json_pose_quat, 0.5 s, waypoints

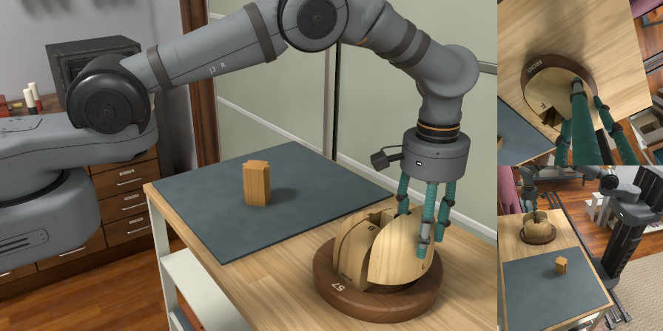R 657 -239 133, 0 0 -100, 22 -97 0, 57. Base. Camera 79 -654 612, 44 78 -44, 86 -51 -5
{"arm": {"position": [0.657, -0.239, 0.133], "rotation": [0.002, -0.994, -0.113, 0.000], "gripper": 0.057}, "base": [0.000, 0.000, 0.000]}

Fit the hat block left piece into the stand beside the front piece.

{"arm": {"position": [0.656, -0.235, 0.121], "rotation": [0.003, -0.994, -0.112, -0.002], "gripper": 0.048}}
